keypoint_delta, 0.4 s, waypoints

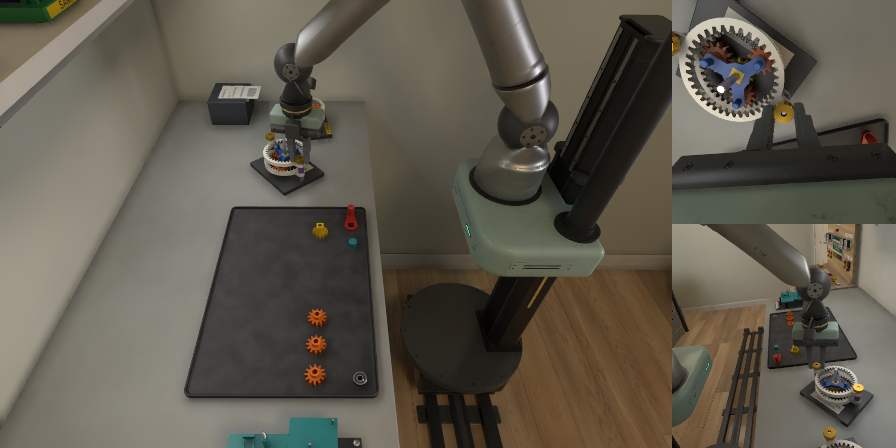R -82 579 803, 0 100 0, 98 0 -20, 22. Base. Camera 662, 0 71 71, 100 -1 0

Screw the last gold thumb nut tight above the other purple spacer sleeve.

R501500500523500519476500481 B500500500
